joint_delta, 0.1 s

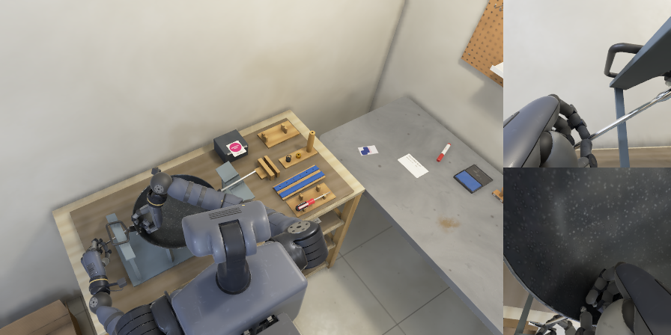R joints 50 2 -49 73 58 -89 160, 552 121 180, 15 87 -47, -30 -42 -86, 4, tips 17 34 106, 18 61 108, 6 44 74, -10 40 66, -21 40 59. L joints -1 4 13 82 120 -32 -84, 585 243 107, 74 -53 -41, -61 -28 -74, 0, tips 17 -40 105, 19 -54 107, 7 -45 63, -10 -43 56, -22 -41 51. Torso joints 773. Base. Camera -297 180 1478, 52 -33 -78, -51 -86 2

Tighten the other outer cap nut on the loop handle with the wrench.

R498514475534464522466499t500500501i500499500m500500500r499500500l500499500 L499499498503498502500501t504477486i508529469m500500500r500500499l501501501 B500500500
